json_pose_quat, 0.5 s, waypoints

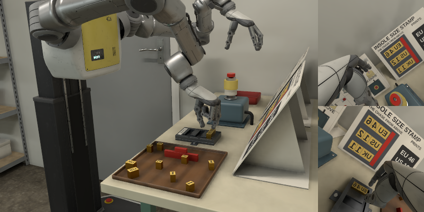R 552 10 64, 0 0 -100, 100 -2 0, 12, tips 15 30 134, 17 69 136, 7 48 70, -11 46 63. L 592 284 304, 0 0 -100, -100 0 0, 104, tips 9 10 133, 25 -112 135, 6 -113 135, -11 -113 131. Base. Camera 902 -974 435, -46 84 -28, 88 47 -4
{"right": {"position": [0.552, 0.010, 0.064], "rotation": [0.001, 0.715, 0.699, 0.001], "gripper": 0.012, "thumb": [0.015, 0.030, 0.134], "index": [0.017, 0.069, 0.136], "middle": [0.007, 0.048, 0.070], "ring": [-0.011, 0.046, 0.063]}, "left": {"position": [0.592, 0.284, 0.304], "rotation": [0.002, 0.707, -0.707, 0.000], "gripper": 0.104, "thumb": [0.009, 0.010, 0.133], "index": [0.025, -0.112, 0.135], "middle": [0.006, -0.113, 0.135], "ring": [-0.011, -0.113, 0.131]}, "base": [0.000, 0.000, 0.000]}

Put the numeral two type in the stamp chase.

{"right": {"position": [0.474, -0.083, 0.074], "rotation": [0.001, 0.718, 0.696, 0.001], "gripper": 0.015, "thumb": [0.015, 0.029, 0.134], "index": [0.016, 0.072, 0.136], "middle": [0.007, 0.047, 0.078], "ring": [-0.011, 0.044, 0.071]}, "left": {"rotation": [0.001, 0.708, -0.707, 0.000]}}
